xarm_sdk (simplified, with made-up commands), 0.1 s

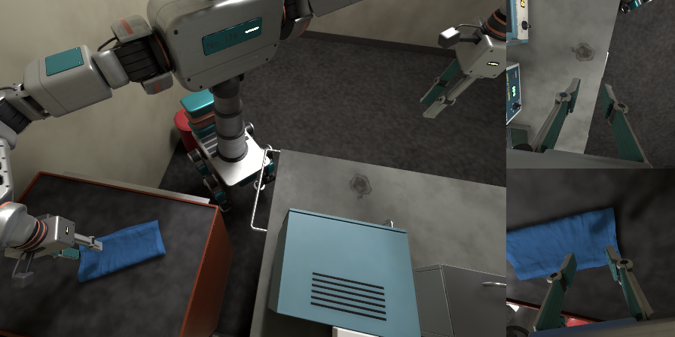R 392 -666 1048, 1 0 -100, -26 -97 0, 50. L 644 258 1312, 0 0 -100, -69 72 0, 36. Camera 737 -351 1723, -39 29 -87, 56 83 2
right.set_servo_cartesian([392.1, -666.2, 1048.2, -180.0, -0.3, -14.9])
right.set_gripper_position(295)
left.set_servo_cartesian([643.7, 258.0, 1312.2, -179.8, -0.1, -136.3])
left.set_gripper_position(213)

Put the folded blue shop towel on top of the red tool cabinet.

right.set_servo_cartesian([395.9, -626.9, 1091.3, -180.0, 0.1, -14.9])
left.set_servo_cartesian([643.9, 258.2, 1312.0, -179.8, -0.1, -136.3])
